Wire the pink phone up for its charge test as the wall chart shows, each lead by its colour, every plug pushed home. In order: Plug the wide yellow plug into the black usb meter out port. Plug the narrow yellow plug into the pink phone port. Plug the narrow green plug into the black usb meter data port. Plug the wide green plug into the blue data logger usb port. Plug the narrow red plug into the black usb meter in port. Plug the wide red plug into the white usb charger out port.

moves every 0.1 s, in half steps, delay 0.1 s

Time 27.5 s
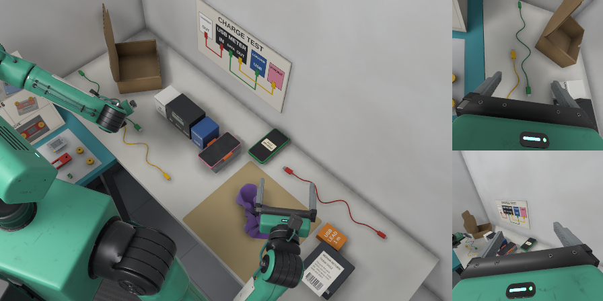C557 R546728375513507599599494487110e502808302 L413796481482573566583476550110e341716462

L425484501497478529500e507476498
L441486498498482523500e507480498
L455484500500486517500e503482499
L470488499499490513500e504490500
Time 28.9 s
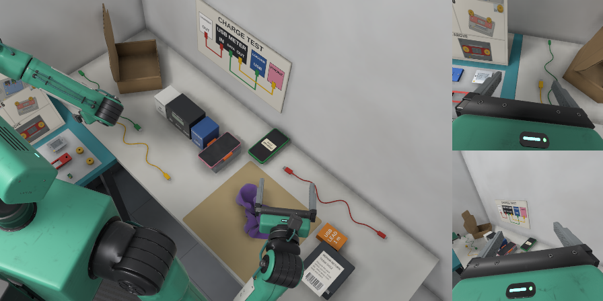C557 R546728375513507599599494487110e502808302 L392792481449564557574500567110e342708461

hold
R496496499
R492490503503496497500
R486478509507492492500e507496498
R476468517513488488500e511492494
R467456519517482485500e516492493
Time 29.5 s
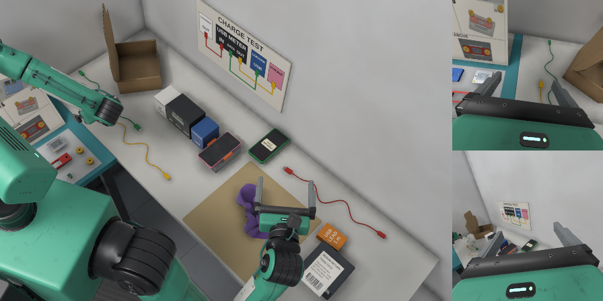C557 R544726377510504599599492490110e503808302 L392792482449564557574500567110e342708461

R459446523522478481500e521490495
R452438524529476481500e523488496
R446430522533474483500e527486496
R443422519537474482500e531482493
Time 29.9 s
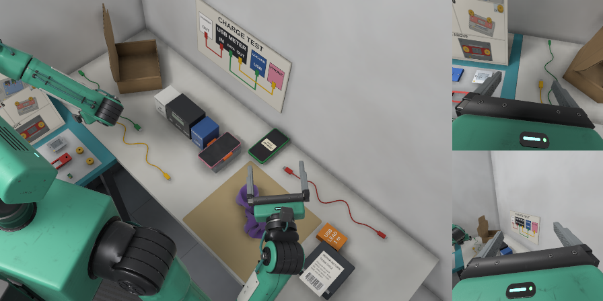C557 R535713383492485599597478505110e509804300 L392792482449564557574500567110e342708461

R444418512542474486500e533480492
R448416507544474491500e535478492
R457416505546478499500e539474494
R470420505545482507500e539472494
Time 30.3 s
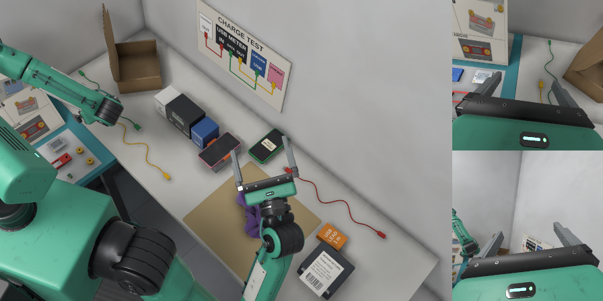C557 R524696386472458586593467514110e517799297 L392792482449564557574500567110e342708461

R486428508541488516500e540470492
R505438515534494524500e542468493
R523454524524500531500e541466494
R540474539513508537500e541464494
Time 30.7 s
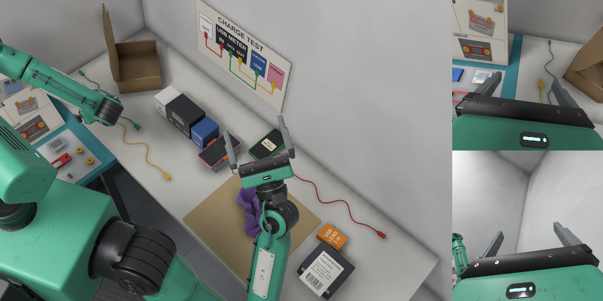C557 R523682389474433569596476513110e527791295 L392792481449564557574500567110e342708461

R551498556502514539500e541462494
R555526573487518540500e541458494 L496498499
R556556588471522540500e542456497
R547584600459520538500e543452504
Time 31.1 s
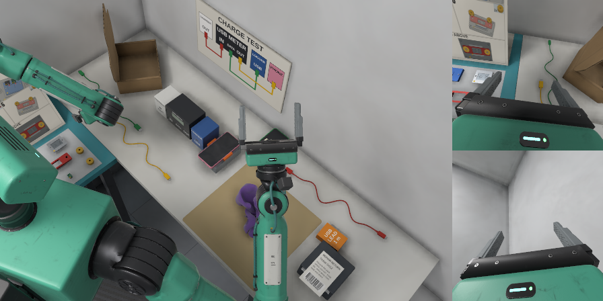C557 R535684404503432573600506501110e535783294 L392792481449564557574500567110e341708461

R531610609448514535500e549448513
R510632607436510531500e550444520
R493650596429506524500e551442524
R482660573425502516500e548440521
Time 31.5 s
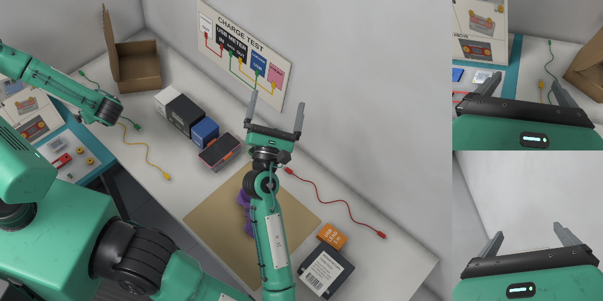C557 R541710427524470592595526484110e545772298 L392792482449564557574500567110e341708461

R479666548425500511500e543440517
R478662519425500505500e537442515
R480650496428498502500e532446512
R483634478433496502500e528450511
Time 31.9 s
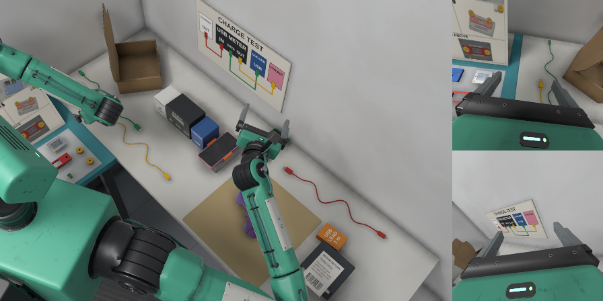C557 R537746435526525593593519469110e552761301 L392792481449564557574500567110e341708461

R485618466440496500500e522458509
R488598459449496499500e517466507
R490576460458496498500e512474507
R492556465466496500500e510482508
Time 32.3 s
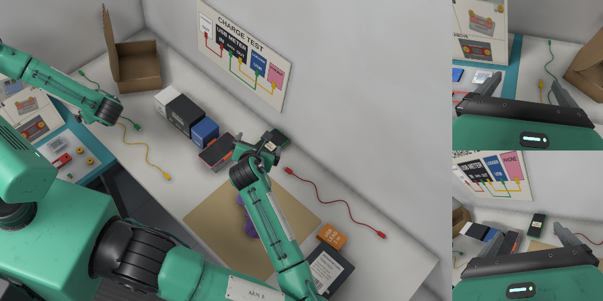C557 R535771428524561576594506466110e556753301 L392792481449564557574500567110e341708461

R496538473477496499500
R498518484487498499500
R497506492494500500500
hold
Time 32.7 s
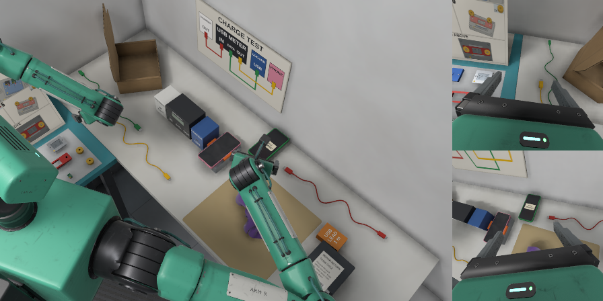C557 R534778423522572566595500468110e557751302 L392792481449564557574500567110e341708461

hold
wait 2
R496496499
R495494496
hold
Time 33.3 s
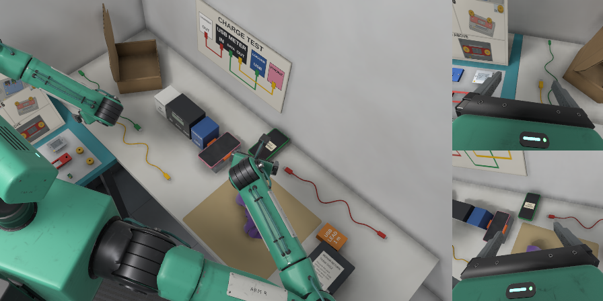C557 R534778423522572566595500468110e557751302 L392792481449564557574500567110e341708461

hold
R498498499
hold
R481500499500508500460 L503510510500500500460
R453502499501522498460 L512532530500500500460
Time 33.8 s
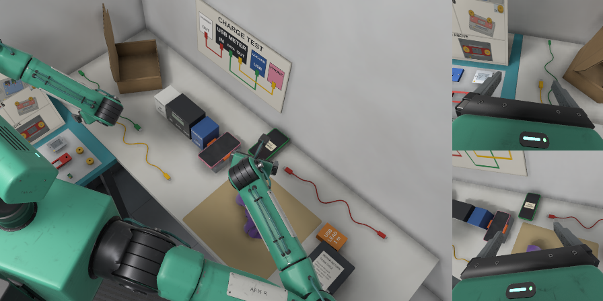C557 R534778423523572565594500467110e556753303 L392792482449564557574500567108e342708461

R434504500503532499460 L516548547500500500460
R426504501503538499460 L518552554500500500460
R425504499503538499466 L519552550
R424504496503538499500 L520552548501502498500
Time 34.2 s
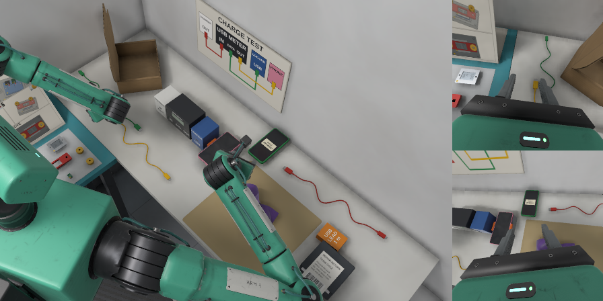C557 R522780423536571560586500448049e550770316 L395801491448564556574501567040e346714462

R439502496500530500500e438570587 L513538537
R460500497500518500500e457540556 L506516517
R478502496500510500500
R484500496500508500500
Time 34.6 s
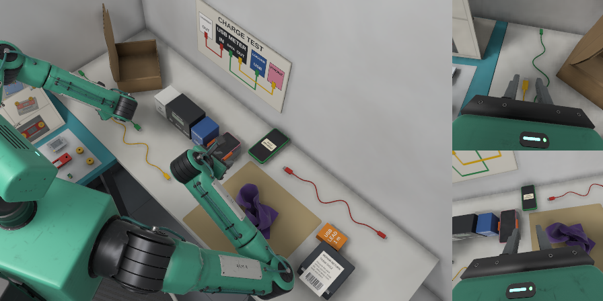C557 R510781423549571551572500431036e538784334 L398810499449564557574500567036e351720462

R486500499500508500500e496500526
R483500500500506500500e506488528
R480500501500506500500e512480530
R467496508502502501500e535440552
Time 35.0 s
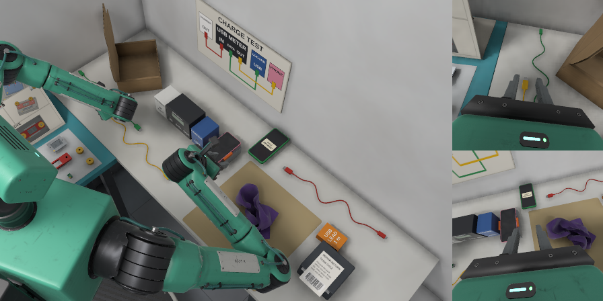C557 R506781422552570549568500427036e537784339 L398810498449564557574500567036e351720462

R464496510502500501500e564390568
R484502496500506500500e572360563
R494508487497514501500e555360562
R485506488497516501500e528370577
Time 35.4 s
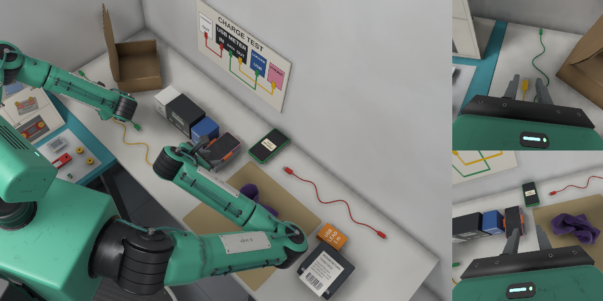C557 R501782423555569547565501424036e551757355 L398810499449564557574500567036e350720462

R473504492497516501500e504378589
R468502494497516501500e486390591
R465502495497518501500e468402593
R451506494497526501500e443398613
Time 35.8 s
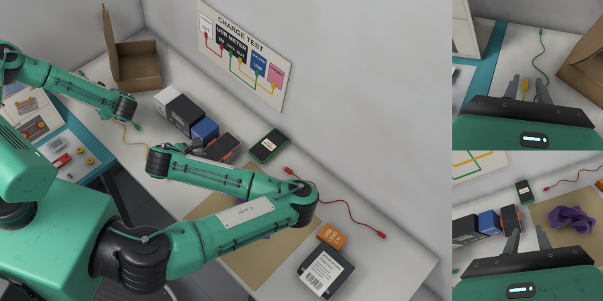C557 R497782422560569541556501417036e550738369 L398809498449564557574500567036e351720462

R436506494498534499500e410398630
R428504493499536497500e397420621
R424506492498538499500e394446600 Le502502501
R422508491500538500500e400468581
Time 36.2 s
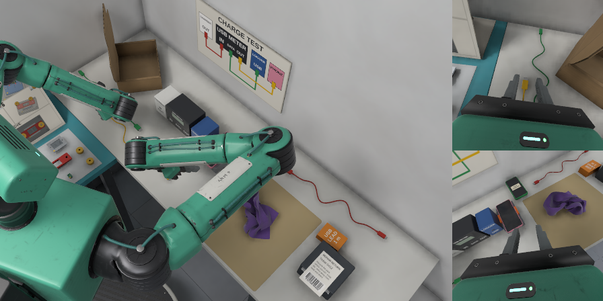C557 R484784422568568526536500407036e533718395 L398810499449564557574500567036e351720462

R428508493500534500500e411484562
R455504495500522500500e446494535
Re481498510
hold
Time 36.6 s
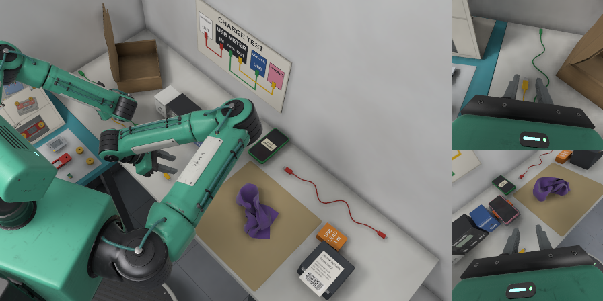C557 R469785421573568509512500401036e514713409 L398810499449565557575500567036e350720462

hold
hold
hold
hold
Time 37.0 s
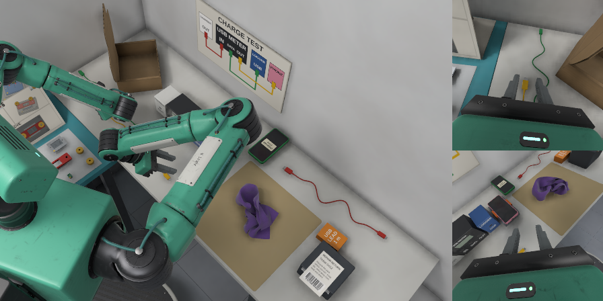C557 R470785421573568509512500401036e515713409 L398809498449564557574500567036e350720462

R501500498
hold
R501500498
L499498497
hold
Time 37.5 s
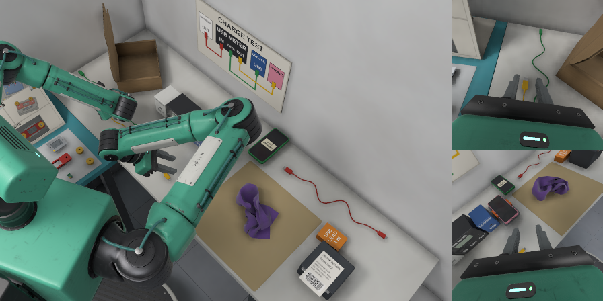C557 R470786421573568509513500401036e515713409 L398810498449565557574500567036e350720462

L498512499502500501496e509508499
L497538503e516526498
L496548505e514532497
L496540505
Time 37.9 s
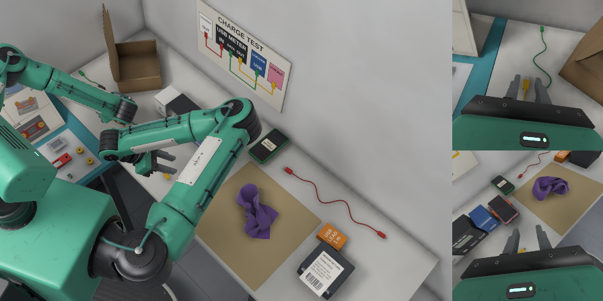C557 R470786421573568509512500401036e515713409 L398816499449564557574500567032e352724462

L497528501
L499518497e501526498
L499512497e494528498
L499512497e493528497
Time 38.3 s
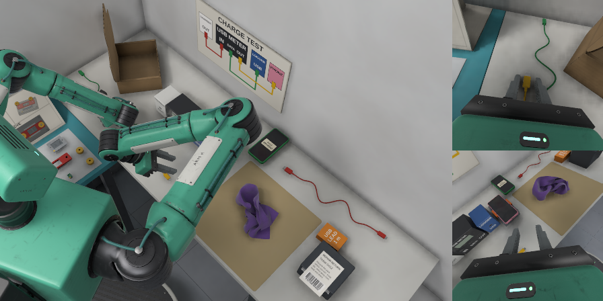C557 R470786421573568509513500401036e515713409 L397821500449564557574500567032e352729461

R501498498 L498510499e499522497
hold
L498512499
hold
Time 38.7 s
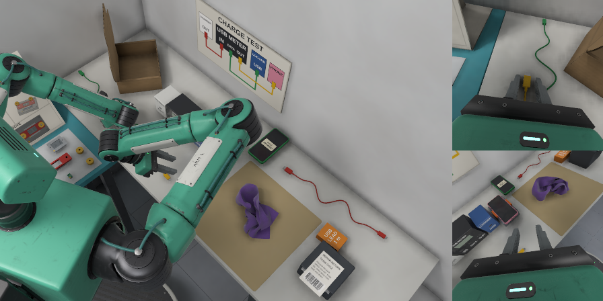C557 R470786420573568509513500401036e515713408 L397821500448563558574500567032e352731461

hold
L499506497
L499502497
L499500497
L499500497498500499468
hold
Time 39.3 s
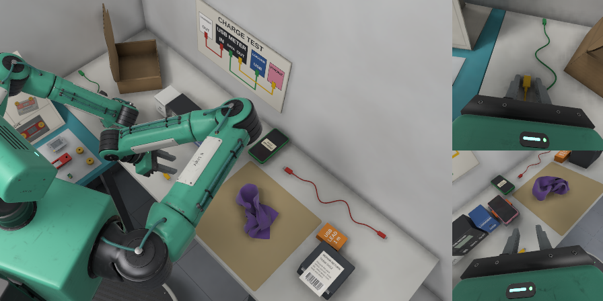C557 R470786421573568509513500401036e515713408 L397821500449564558574500567031e351731461

hold
hold
L497496497
L498476493500502500500
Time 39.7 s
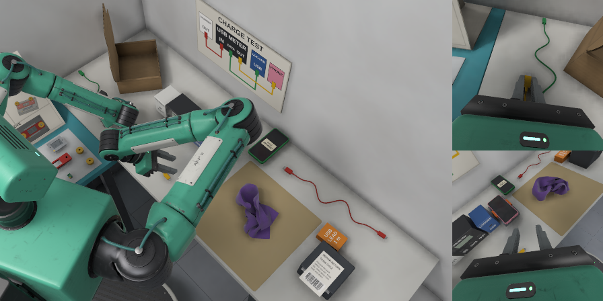C557 R470786421573568509513500401036e515713408 L397821500449564557574500567015e351730461

L502456488500506500500
L501460481500518500500
L498478473500528500500
L496488471500534500500
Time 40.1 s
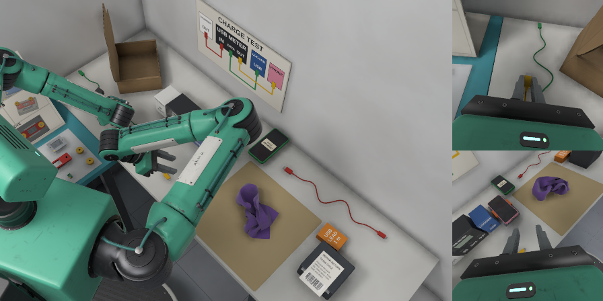C557 R470786421573568509513500401036e515713408 L397814496457564563582500557015e346724462

L497492469500536500500e461488500
L497494469500538500500e454504497
L497494469500538500500e442512495
L496492466500538500500e439518491
